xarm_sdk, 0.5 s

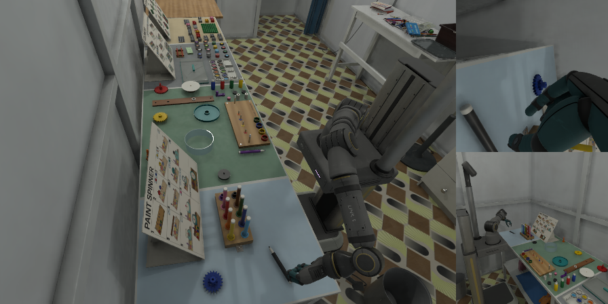R 407 435 90, 15 -49 -86, 96 28 1, 16, tips 13 19 104, 13 59 105, 6 36 62. Base. Camera 686 607 858, -17 -65 -74, -98 20 5
arm.set_servo_cartesian([406.6, 435.0, 89.5, 179.5, 30.6, 105.8])
arm.set_gripper_position(172)
arm.move_thumb(13.1, 18.9, 104.4)
arm.move_index(12.8, 59.3, 105.4)
arm.move_middle(5.6, 36.2, 62.4)
base.move(0.0, 0.0, 0.0)

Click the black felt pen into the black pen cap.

arm.set_servo_cartesian([407.7, 433.3, 61.0, 179.8, 30.0, 104.9])
arm.set_gripper_position(175)
arm.move_thumb(13.0, 18.6, 104.4)
arm.move_index(12.8, 59.1, 105.4)
arm.move_middle(5.5, 36.4, 62.2)
base.move(-0.1, 0.1, 0.0)
